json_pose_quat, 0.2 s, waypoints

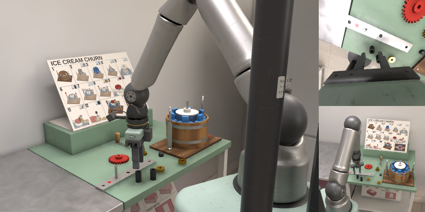R 438 156 70, 0 0 -100, 78 -62 0, 38. Base. Camera -409 505 512, 86 -43 -27, -45 -89 -1
{"arm": {"position": [0.438, 0.156, 0.070], "rotation": [0.001, -0.901, -0.434, -0.001], "gripper": 0.038}, "base": [0.000, 0.000, 0.000]}

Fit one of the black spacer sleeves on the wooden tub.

{"arm": {"position": [0.438, 0.156, 0.052]}}
